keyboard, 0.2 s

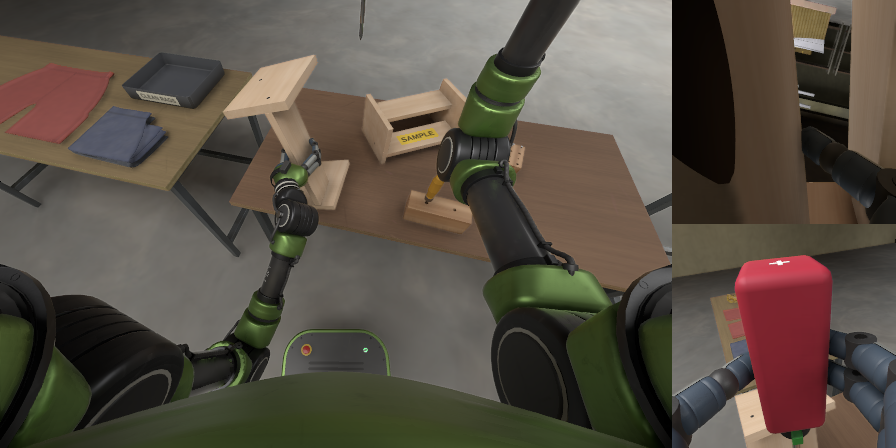R 42 37 449, -80 15 59, 59 -1 81, 35, tips 0 -23 143, 12 29 147, -12 29 147. L -75 470 510, 35 0 94, -93 11 34, 12, tips 0 17 143, 12 -14 146, -12 -9 146. Base. Head 0 60. Camera 700, 0 87 49, 100 0 0

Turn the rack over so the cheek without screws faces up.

R> x15 L> d1 r15 w1 k3 l7 x12
